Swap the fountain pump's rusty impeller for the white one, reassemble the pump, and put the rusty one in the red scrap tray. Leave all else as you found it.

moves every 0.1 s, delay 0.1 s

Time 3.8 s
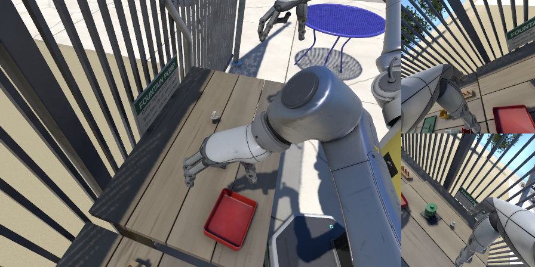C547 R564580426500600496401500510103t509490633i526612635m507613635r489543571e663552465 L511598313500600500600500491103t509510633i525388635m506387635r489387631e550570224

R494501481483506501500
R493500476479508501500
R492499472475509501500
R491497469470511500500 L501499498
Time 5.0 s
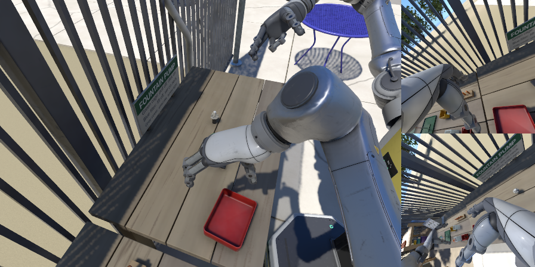C547 R547566389478514403428564526103t509490633i526612635m507613635r489543571e651564473 L511598313500600500600500491103t509510633i525388635m506387635r489387631e550570224

R472488499445520469500
R469496505444520465500e479516506
R468506509445519462500e479514505
R468515511445518460500e478514504
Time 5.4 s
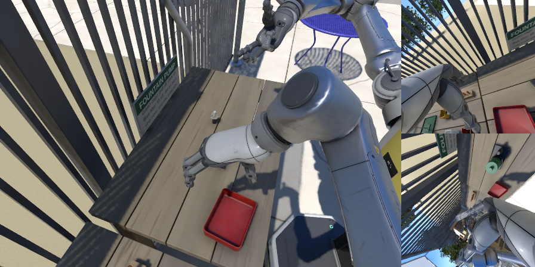C547 R533559390442460429470591473103t509490633i526612635m507613635r489543571e643571476 L511598313500600500600500491103t509510633i525388635m506387635r489387631e550570224

R469525511446518459500e478515504
R472535510447518457500
R475543507448518457500
R479550505449519457500
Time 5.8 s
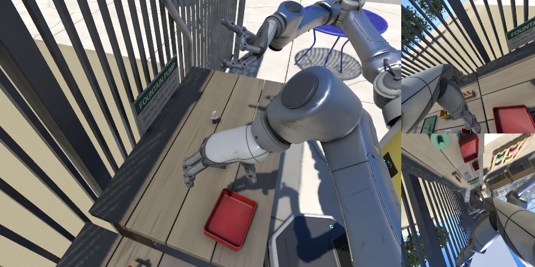C547 R515573398403481487504541409103t509490633i526612635m507613635r489543571e634577477 L511598313500600500600500491103t509510633i525388635m506387635r489387631e550569224

R482554502452521457500e475511499
R485556498453523456500e472508497
R488557494456525457500e468509495
R491558490461526458500
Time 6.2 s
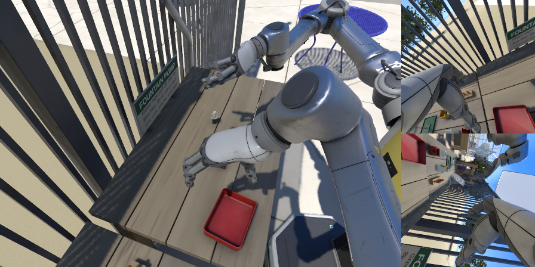C547 R507600399413548509475473407103t509490633i526612635m507613635r489543571e623583477 L511598313500600500600500491103t509510633i525388635m506387635r489387631e550570224

R495552487469525461500
R499544485478522466500
R503535484486518471500
R507529483491514475500
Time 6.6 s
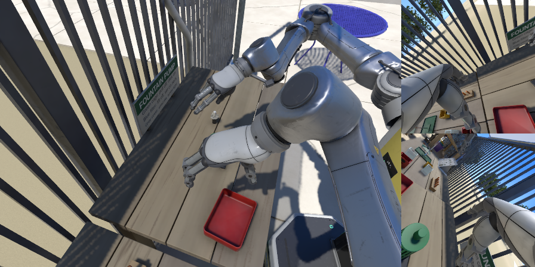C547 R506622394451587505432465435103t509490633i526612635m507613635r489543571e608587473 L511598313500600500600500491103t509510633i525388635m506387635r489387631e550569224

R509523483494511478500
R510518485496509481500
R510514487498507485500e480503490
R509511490499505488500e484505492
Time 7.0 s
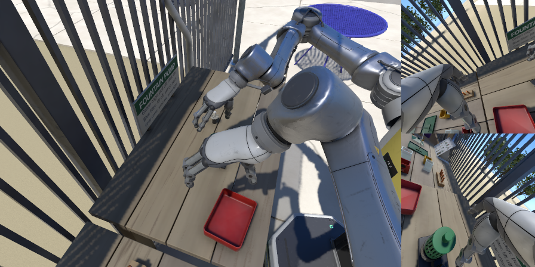C547 R511635388485599501413487453103t509490633i526612635m507613635r489543571e598588468 L511598313500600500600500491103t509510633i525388635m506387635r489387631e550569224

R508507492499503491500e488504494
R506503494500501494500
R503501497
R501500499
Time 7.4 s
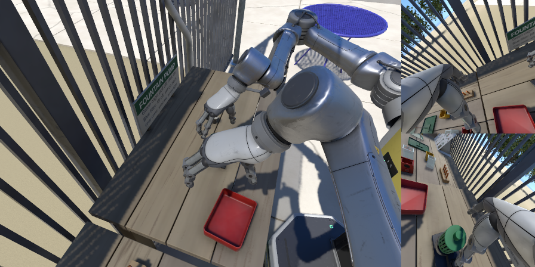C547 R515638384500600500410500457103t509490633i526612635m507613635r489543571e593589466 L511598313500600500600500491103t509510633i525388635m506387635r489387631e550569224

hold
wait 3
R502498499
hold
R502498499
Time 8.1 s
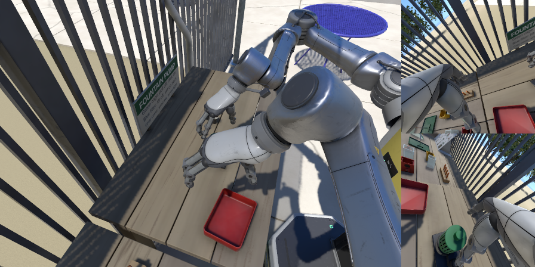C547 R515639384500600500410500457103t509490633i526612635m507613635r489543571e593589466 L511598313500600500600500491103t509510633i525388635m506387635r489387631e550569224

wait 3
Lr500502500
Lr499521500
Li501500500r499555485
Lr500561458
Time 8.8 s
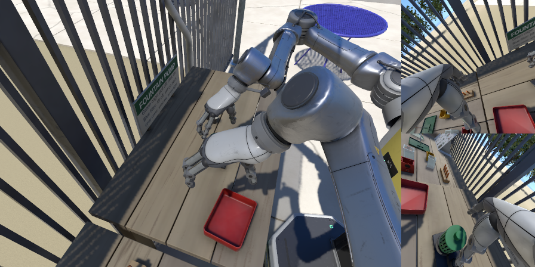C547 R515638384500600500410500457103t509490633i526612635m507613635r489543571e593588466 L511598313500600500600500491103t509510633i525388635m506387635r489389631e550569224

Lr501541445
Lr502513460
hold
Lr500500495
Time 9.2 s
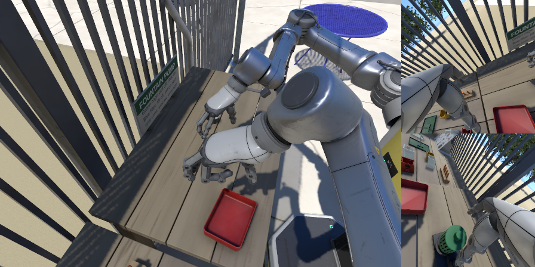C547 R515638384500600500410500457103t509490633i526612635m507613635r489543571e593588466 L511598313500600500600500491103t509510633i526388635m506387635r489457577e550569224

L501501501501501500500r500500498
L499510510506504497500
L496520520511507494500
L493528527515510491500
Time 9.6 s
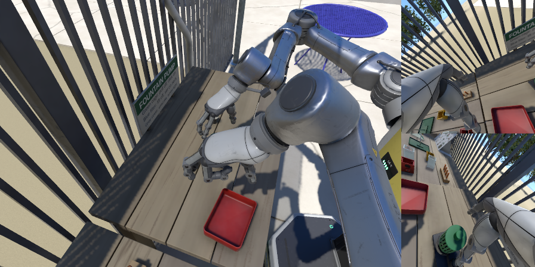C547 R515638384500600500410500457103t509490633i526612635m507613635r489543571e593588466 L511599314501600502599499490103t509510633i526388635m506387635r489457572e550571224

L492532531518512490500
L493534533519513490500
L493534533520513490500
L492535533520512490500
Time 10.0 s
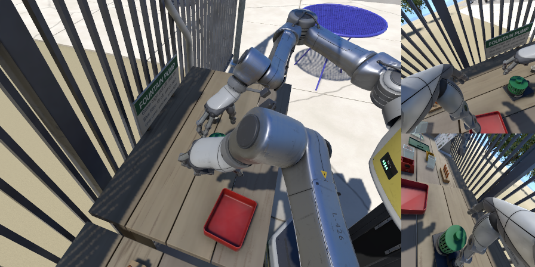C547 R515638384500600500410500457103t509490633i526612635m507613635r489543571e593588466 L508613329519595525595489470103t509510633i526388635m506387635r489457571e546587225

L492535533519512490500
L492536534519512490500
L492536535520512490500
L492536535520512490500
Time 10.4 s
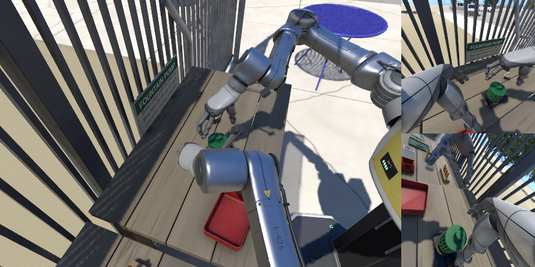C547 R515638384500600500410500457103t509490633i526612635m507613635r489543571e593588466 L504628345540580545585487449103t509510633i526388635m506387635r489457571e543608230

L493536535519512490500
L492536535519512490500
L492536535519511490500
L494531531516510492500
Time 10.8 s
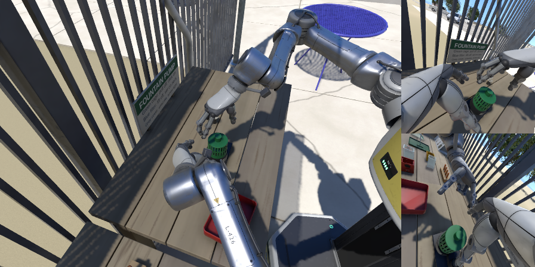C547 R515638384500600500410500457103t509490633i526612635m507613635r489543571e593588466 L502641359558561554573491432103t509510633i526388635m506387635r489457571e542627246

L496524524513508494500
L499513513508504496500
hold
hold
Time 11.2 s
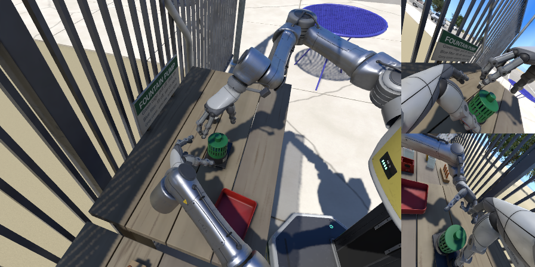C547 R515639384500600500410500457103t509490633i526612635m507613635r489543571e593588466 L499653372572540556562500421103t509510633i526388635m506387635r489457571e544638264

hold
hold
hold
L502498499
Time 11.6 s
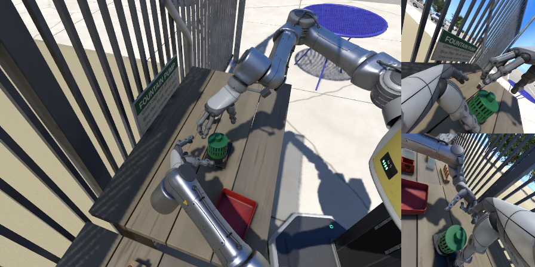C547 R515638384500600500410500457103t509490633i526612635m507613635r489543571e593588466 L499653372572540557562500422103t509510633i526388635m506387635r489457571e544638264

hold
L502498498
hold
hold
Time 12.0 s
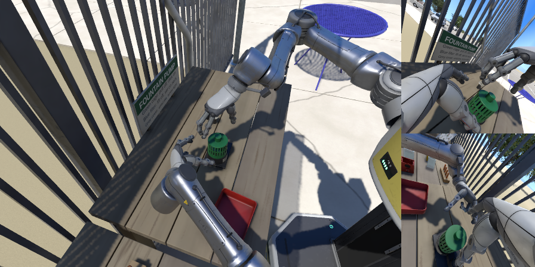C547 R515638384500600500410500457103t509490633i526612635m507613635r489543571e593588466 L499653372572540557562500422103t509510633i526388635m506387635r489457571e544638263

Rt501504501i500498501m500498500 L507510503t501496501i500502501m500502500
R501501499t501507501i500494501m500495500 L512521508t501493501i500506501m500505500
R501509499i500491500m500492500 L515526510i500504500m500505500
R501518499t501504500i500493499m500495500 L515526510i500501499m500505500
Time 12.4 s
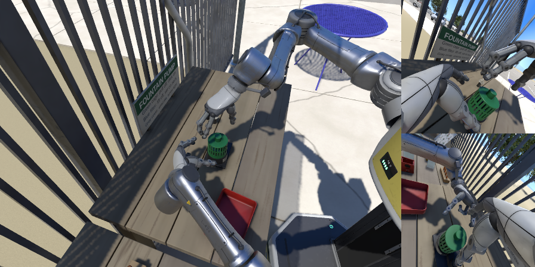C547 R515638384500600500410500457102t509493634i526611635m506611635r489543571e593589466 L501656373572540557562500422102t509507634i526389635m506389635r489457571e545641264

R500521499t501503500i500500498m500495500 L515523510i500497498e505511506
R500520499t501503500i500501499m500496500 L514517509i500496498
R501518498t500503500i500498500m500498500 L513513507i500491498
R502517498t500513501i499491501m500494500r500500498 L513510508t500492501i500495499m500505500r500500499
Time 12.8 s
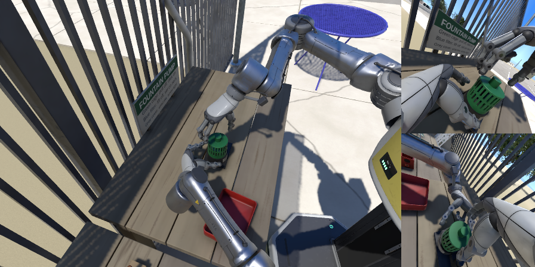C547 R515646384500600500410500457088t510499634i526603635m506604635r489543571e592594466 L507667378572540557562500422091t510503634i525397638m506394635r489457571e548647266

R501516499500501500500t500501500i500497500m500497500r500500501 L514508509t500500499i501493498m500501500r500499500
R501515500t500501499i500497500m500495500r500500501 L513507508t500498499i500500499m500504500r500500501
R501509499t500499499i500497500m500495500 L508504504t500498499i500501499m500505500r500500501
Rt500502500i500496500 Lt501495500i500500499
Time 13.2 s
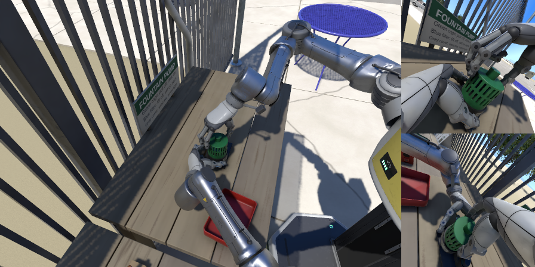C547 R515655384500600500409500458077t511504634i525597636m506598635r489543571e592599466 L513673383572540557562500422089t510501634i525392636m506397635r489456571e550650267

Rt501505500i500496500m500495500 Lt501494500m500505500
Ri500496500m500495500 Lt501494500m500505500
R501499499t501504500i500496500m500495500 Lt500499500i501492498m500505500
Rt500505500i500498500m500497500 Li501491497m501505500
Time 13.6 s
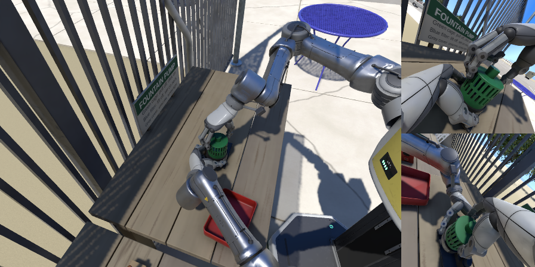C547 R515656384500600500409500458068t512508634i525593636m506592635r489543571e592600466 L513673383572540557562500422078t511495633i525397637m506405635r489456572e550651267

Rt501520499i500491500m500491499r500500497 Lt500497501m501500500
Rt502534495i499484499m500484497 Lt501481500i500504501m500507499r500500498
Rt503538493i499482498m500482496r500500497 Lt502467497i499511503m499513498r500500497
Rt503539492i498480497m500480495r500500497 Lt503459493i499515502m499518496r500500497
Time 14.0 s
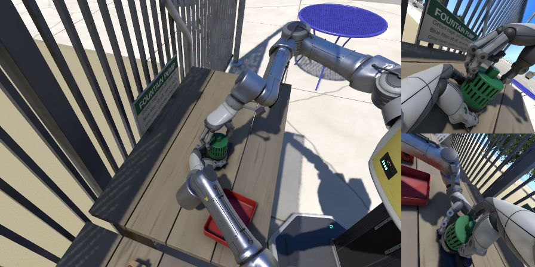C547 R515656384500600500409500458065t512510634i526591636m506591635r489543570e592600466 L513673383572541557562500422080t511496634i526392636m507406635r489456572e550651267

Rt503539492r500500497 Lt503461493m500519496r500500497
Rt503539492r500500497 Lt503461493i500507501m500521496r500500497
Rt503539492r500501497 Lt503461493r500500497
Rt503539492r500501497 L500501500t503461493r500500497
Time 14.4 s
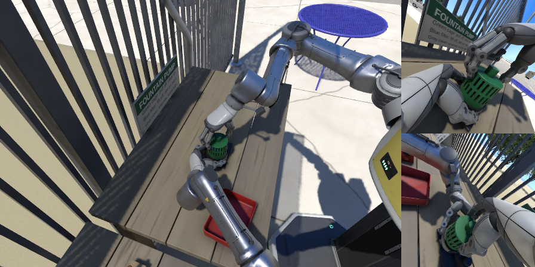C547 R515656384500600500409500458064t512510634i526591635m507591635r489544565e592600466 L514673383571541557562500422070t512492634i525403639m507407635r489456568e550651267

Rt503539492r500501497 L500502500t503461493r500499497
R501497498t503539492 L500504500t503461493
R501494498t503539492r500501498 L500505500t503461493r501499497
R501493499t503539492 Lt503461493i499506500m499520496
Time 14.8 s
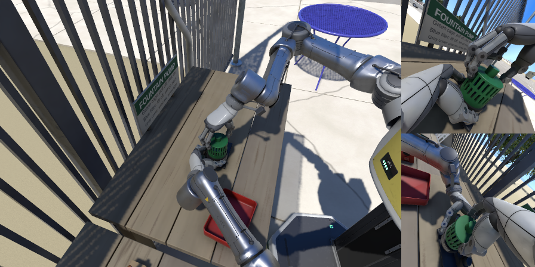C547 R515656384500600500409500458064t512510634i526591635m507591635r489545562e592599466 L513673383571541557562501422070t512492634i525404639m507407635r488455565e550651267

R500494500t503539492r499502499 Lt503461493r500499497
R499493500t503539492 Lt503461493
R500489500t503539492 Lt503460493
R500480500t503539492m500481496e500487500 Lt503461493r501500498
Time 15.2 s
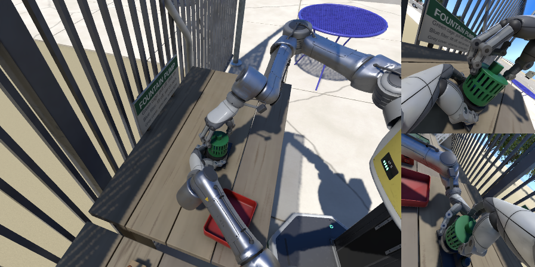C547 R515653384500600500409500458064t512510634i526591635m507591635r489547560e592598466 L513673383571541557562501422070t512492634i525404638m507407635r488453564e550651267

R500472500t503539492e500481499 Lt503461493
R500471500t503539492e501481500 Lt502461493r501500498
R500475499t503539492 Lt503460493m500519497
R500485499t503539492 L500505500t503461493
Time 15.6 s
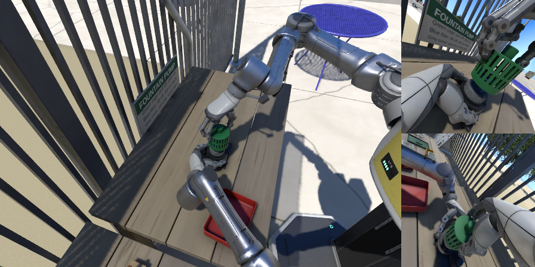C547 R515644384500600500409500458064t512510634i526591635m507590635r488547560e592591466 L514673383571541557562501422070t512492634i525404638m507407635r489453562e550651267

Rt503539492 Lt503461493m499519496
Rt503539492 Lt503461493m499520496
Rt503539492 Lt503461493
Rt503539492 Lt503461493
Rt503539492 Lt503461493
R500500500t503539492 Lt503461493
R499500501t503539492 Lt503461493
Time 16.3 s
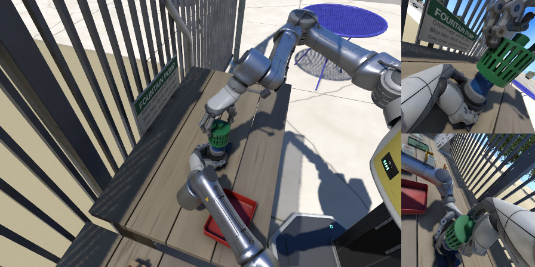C547 R515639384500600500409500458064t512510634i526591635m507590635r488547560e592589465 L514673383571541557562500422070t512492634i525404638m507407635r489453561e550651267

Rt503539492 Lt503461493
R500500500t503539492 Lt503461493
Rt503539492 Lt503461493
Rt503539492 Lt503461493
R495500507500501500500t503539492 Lt503461493
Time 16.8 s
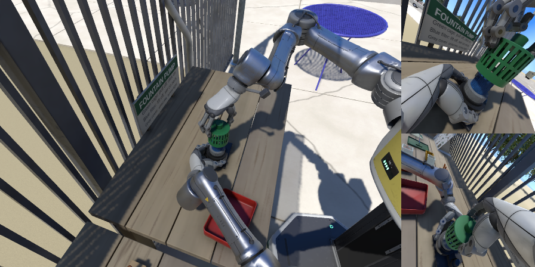C547 R515639384500600500409500458064t512510634i526591635m507590635r488547560e592589466 L514673383571541557562500422070t512492634i525404638m507407635r489453561e550651267

R486500518500503500500t503539492 Lt503461493
R477500530500505500500t503539492 Lt503461493
R471500538500506500500t503539492 Lt503461493
R468500542500507500500t503539492 Lt503461493
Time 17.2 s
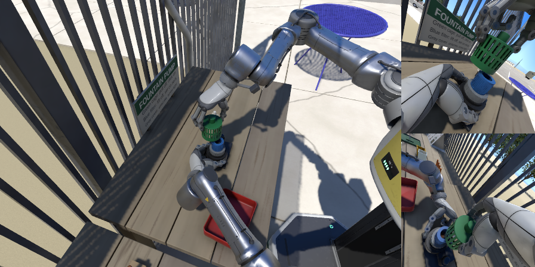C547 R509639391500600500408500462064t512510634i526591635m507590635r488547560e593589466 L514673383571541557562500422070t512492634i525404638m507407635r489453561e550651267

R467500542500507501500t503539492 Lt503461493
R467500542500507501500t503539492 Lt503461493
R467499542501507501500t503539492 Lt503461493
R467500542501508501500t503539492e488502493 Lt503461493
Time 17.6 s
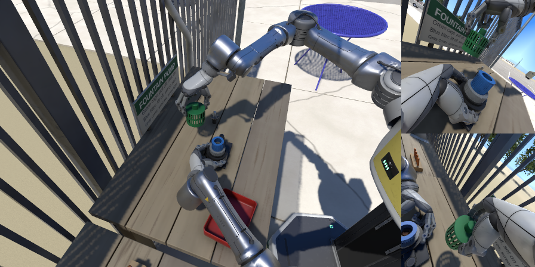C547 R492640412501600499404501473064t512510634i526591635m507590635r488547560e593590466 L514673383571541557562500422070t512492634i525404638m507407635r489453561e550651267

R468503541501510501500t503539492e487502492 Lt503461493
R472511536501509501500t503539492 Lt503461493
R478524528t503539492 Lt503461493
R486536518t503539492 Lt503461493
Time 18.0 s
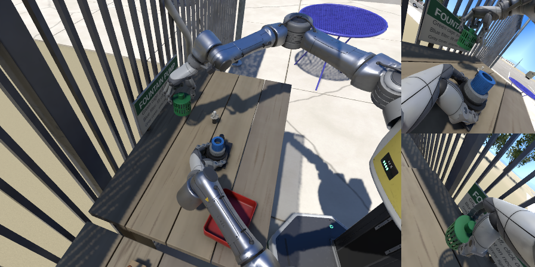C547 R480642427501600500401500484064t512510634i526591635m507590635r488547560e588591463 L514673383571541557562500422070t512492634i525404638m507407635r489453561e550651267

R493543508t503539492 Lt503461493
R498541502t503539492 Lt503461493
R500533499t503539492 Lt503461493
R501524499t503539492 Lt503461493
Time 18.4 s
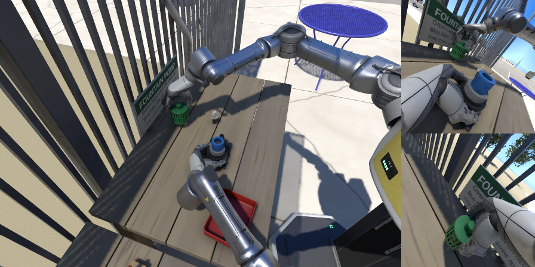C547 R476660432500600500401500485064t512510634i526591635m507590635r488547560e586600462 L514673383571541557562500422070t512492634i525404638m507407635r489453561e550651267

R501517499t503539492 Lt503461493
R500510499t501520498i499490500m500490499 Lt503461493
Rt500501500i500499500m500499500 Lt503461493
R500499499t500499500i500501500m500501500 Lt503461493
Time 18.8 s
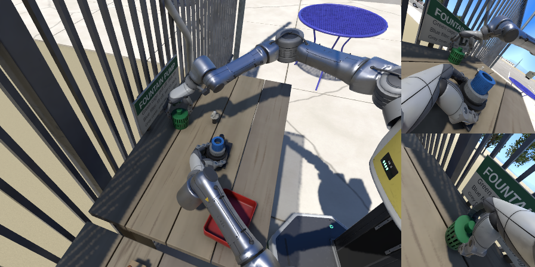C547 R476667432500600500401500485064t512510634i526591635m507590635r488547560e586605462 L514673383571541557562500422070t512492634i525404638m507407635r489453561e550651267

Lt503461493
Rt500501500i500501500m500501500 Lt503461493
Rt500500499i500501500m500501500 Lt503461493
Rt499496500i500505500m500505500 Lt503461493
Rt499492500i499508500m500508500r500498505 Lt503461493
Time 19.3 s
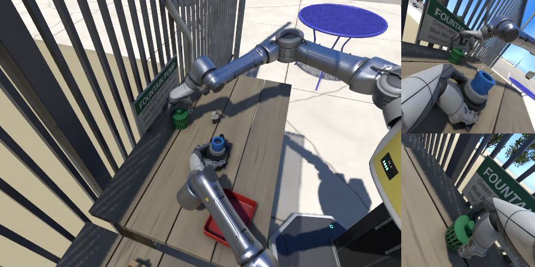C547 R476667432500600500401500485069t512508634i526593635m507593635r488547560e586605462 L514673383571541557562500422070t512492634i525404638m507407635r489453561e550651267

Rt499491500i499509500m500510500r500499505 Lt503461493
Rt499492500i500509500m500510500r500499506 Lt503461493
Ri500506500r501499505 Lt503461493
Rm500503500r501499505 Lt503461493
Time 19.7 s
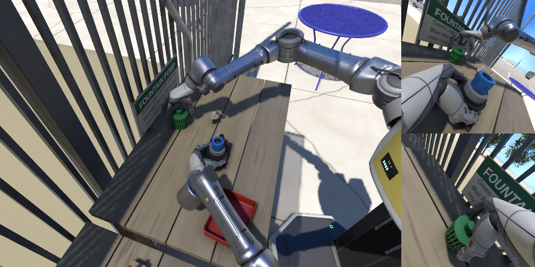C547 R476667432500600500401500485090t510498634i526604636m507604635r488546565e586604462 L514673383571541557562500422070t512492634i525404638m507407635r489453561e550651267

R500494500r500498504 Lt503461493
R500483500r500499502e497489499 Lt503461493
R501470499 Lt503461493
R501460499 Lt503461493
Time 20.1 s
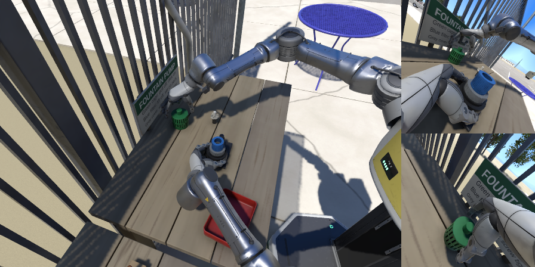C547 R476665432500600500401500485095t510495634i526607635m507607635r489544571e586602462 L514673383571541557562500422070t512492634i525404638m507407635r489453561e550651267

R505457495t500502500i500497500m500497500 Lt503461493
R512463483499498499500t501506500i500494500m500494500 Lt503461493
R520475474500496499500t501509500i500491500m500491500 Lt503461493
R526488467500494500500t502510500i500490500m500490500 Lt503461493
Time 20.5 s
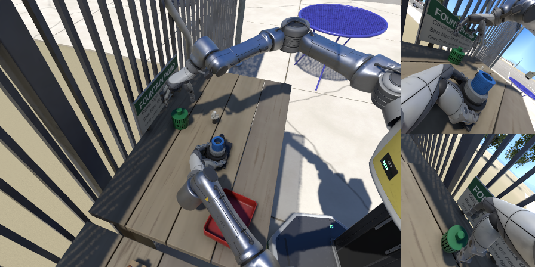C547 R479646429500600500401500484089t510498634i526603636m507604635r489543571e588594463 L514673383571541557562500422070t512492634i525404638m507407635r489453561e550651267

R529497463500493500500t500501500i500499500m500499500 Lt503461493
R530501461500493499500t500513500i500494500m500493499r500500499e507496504 Lt503461493
R529501461499493499500t500501500i500498500m500497500r500500501e504496502 Lt503461493
R529501461499493499500t500502500i500496500m500496500r500500501 Lt503461493
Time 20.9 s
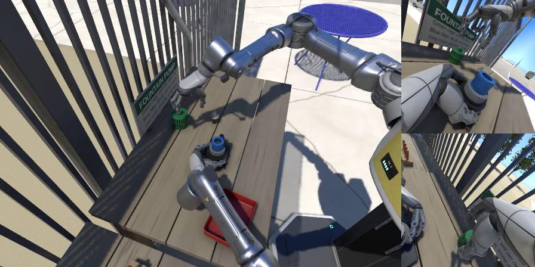C547 R490643416499600501403499475075t511505634i526597636m507597635r489543571e592591466 L514673383571541557562500422070t512492634i525404638m507407635r489453561e550651267

R530501462500494499500t500507499i500496500m500495500r500500499 Lt503461493
R530501461500494499500t501523497i499489499m500489498r500500497 Lt503461493
R529501462499493499500t500498500i500500499m500501500r500500501 Lt503461493
R527501465499493499500t498491500i500504500r500500502 Lt503461493
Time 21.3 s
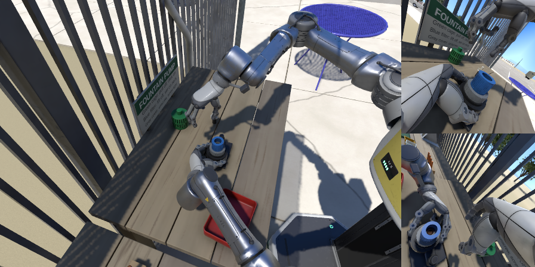C547 R505643397499600501406500465051t514519634i525588635m507587634r489543570e594591466 L514673383571541557562500422070t512492634i525404638m507407635r489453561e550651267

R522505472499494500500m500506501 Lt503461493
R514513482 Lt503461493
R506514491 Lt503461493
R502508497500500499500 Lt503461493
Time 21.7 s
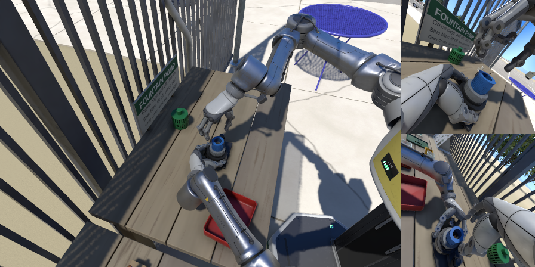C547 R514645385499600500409499458064t512511634i525592635m507592635r489543572e593594466 L514673383571541557562500422070t512492634i525404638m507407635r489453561e550651267

R501502499 Lt503461493
Lt503461493
Lt503461493
R500503500t501504500i500497500m500497500 Lt503461493
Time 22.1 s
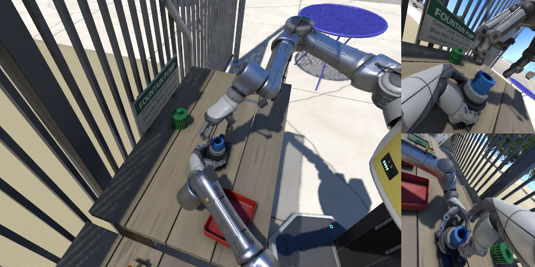C547 R515648384500600500409500458065t512511634i525592635m507592635r489543572e592595466 L514673383571541557562500422070t512492634i525404638m507407635r489453561e550651267

R500510500t500503500i500499500m500499500 Lt503461493
R500515500t500507500i500497500m500497500r500500498 Lt503461493
R500515500t500502500r500500499 Lt503461493
R500513500t501504500i500495500m500495500e498505498 Lt503461493
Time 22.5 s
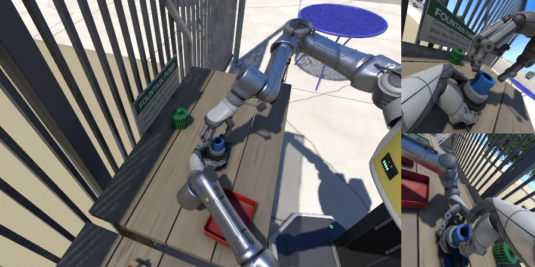C547 R515653384500600500409500458057t513516634i525589635m507589635r489544571e592597466 L514673383571541557562500422070t512492634i525404638m507407635r489453561e550651267

R500512500t501504500i500495500m500495500r500500501 Lt503461493
R500509500i500495500m500495500 Lt503461493
R500505500t500503500i500495500m500495500 Lt503461493
Rt500503500i500495500m500495500 Lt503461493
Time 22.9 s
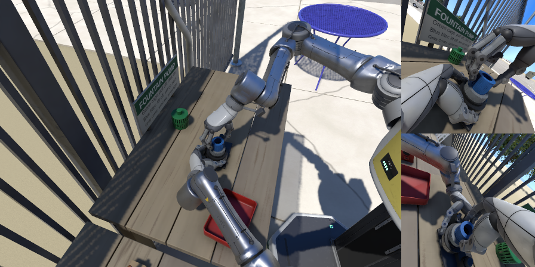C547 R515657384500600500409500458047t514520634i525583635m507583635r489543571e592599466 L514673383571541557562500422070t512492634i525404638m507407635r489453561e550651267

Ri500495500m500495500 Lt503461493
Rt500503500i500495500m500495500 Lt503461493
Rt500498500i500495500m500495500 Lt503461493
Ri500495500m500495500 Lt503461493
